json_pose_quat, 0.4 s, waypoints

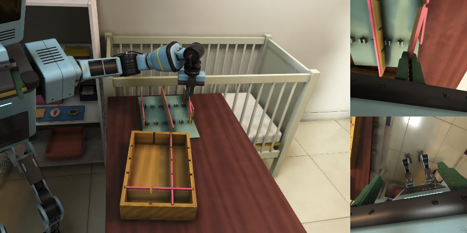R 365 21 404, 0 0 -100, 0 -100 0, 110. L 315 730 138, 1 0 -100, 64 77 0, 4. Base. Camera 1026 -36 772, -58 57 -58, 66 75 7
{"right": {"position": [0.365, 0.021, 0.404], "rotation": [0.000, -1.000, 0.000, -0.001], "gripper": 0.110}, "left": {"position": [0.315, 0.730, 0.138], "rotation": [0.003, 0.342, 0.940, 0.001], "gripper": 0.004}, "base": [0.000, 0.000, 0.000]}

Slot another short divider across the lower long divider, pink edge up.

{"left": {"position": [0.379, 0.644, 0.146], "rotation": [0.003, 0.534, 0.846, -0.002], "gripper": 0.000}}
